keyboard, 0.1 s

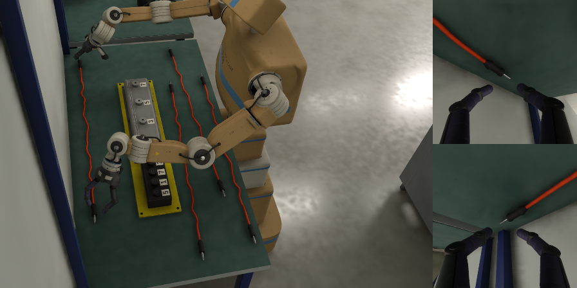R -452 1446 1694, -50 80 33, -59 -4 -81, 43, tips 0 -30 146, 0 29 146. L -270 1444 915, -29 81 -51, 90 4 -44, 42, tips 0 29 146, 0 -29 146. Base. Camera 1501, 7 76 64, 100 -9 0

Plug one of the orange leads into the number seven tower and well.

L> x1 thumb 0 -1 0
